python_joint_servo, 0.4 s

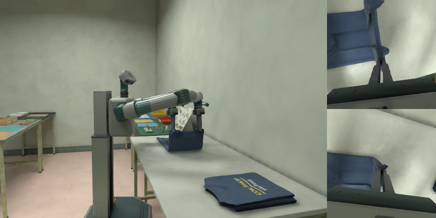R joints 107 16 -100 86 -81 94 55, 653 -69 177, 7 -17 -98, 21 -96 18, 8. L joints 103 7 -86 113 98 -81 119, 441 -116 178, 5 -18 -98, 21 -96 18, 8. Torso joints 612. Base. Camera 304 -1769 520, 4 99 -11, 100 -3 1
right.servo_j([1.872, 0.275, -1.747, 1.493, -1.405, 1.633, 0.962])
right.gripper.move(0.008)
left.servo_j([1.803, 0.130, -1.507, 1.979, 1.717, -1.407, 2.084])
left.gripper.move(0.008)
torso.move(0.612)
base.move(0.000, 0.000, 0.000)

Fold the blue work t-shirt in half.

right.servo_j([1.931, 0.125, -1.734, 1.408, -1.373, 1.713, 1.006])
right.gripper.move(0.006)
left.servo_j([1.830, 0.298, -1.427, 2.129, 1.767, -1.402, 2.086])
left.gripper.move(0.007)
